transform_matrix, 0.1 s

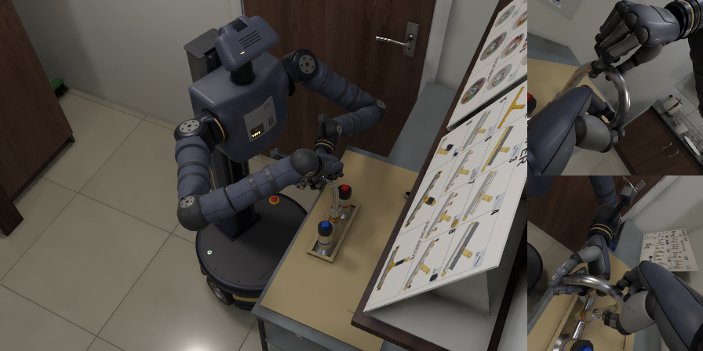R 448 -54 232, 10 3 -99, -26 97 0, 16, tips 15 25 124, 15 69 125, 6 44 73, -10 41 64, -21 39 58. L 374 -84 189, -17 -97 -18, -98 18 0, 0, tips 15 -38 124, 17 -51 125, 6 -44 68, -10 -40 60, -21 -40 54. Base. Camera 1143 -833 1556, -49 40 -77, 69 73 -7
right matrix: -0.961 -0.257 0.100 0.448 -0.255 0.966 0.032 -0.054 -0.105 0.005 -0.994 0.232; gripper: 0.016; thumb: 0.015 0.025 0.124; index: 0.015 0.069 0.125; middle: 0.006 0.044 0.073; ring: -0.010 0.041 0.064; little: -0.021 0.039 0.058
left matrix: -0.028 -0.984 -0.174 0.374 -0.174 0.177 -0.969 -0.084 0.984 0.003 -0.176 0.189; gripper: 0.000; thumb: 0.015 -0.038 0.124; index: 0.017 -0.051 0.125; middle: 0.006 -0.044 0.068; ring: -0.010 -0.040 0.060; little: -0.021 -0.040 0.054
base: 0.000 0.000 0.000

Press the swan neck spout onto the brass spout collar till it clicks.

right matrix: -0.957 -0.266 0.113 0.445 -0.263 0.964 0.040 -0.056 -0.120 0.009 -0.993 0.245; gripper: 0.011; thumb: 0.015 0.030 0.124; index: 0.015 0.065 0.125; middle: 0.006 0.044 0.074; ring: -0.010 0.040 0.066; little: -0.021 0.039 0.059
left matrix: -0.030 -0.984 -0.174 0.374 -0.175 0.177 -0.969 -0.085 0.984 0.002 -0.177 0.189; thumb: 0.017 -0.053 0.118; index: 0.019 -0.038 0.120; middle: 0.006 -0.044 0.065; ring: -0.010 -0.041 0.058; little: -0.021 -0.041 0.052
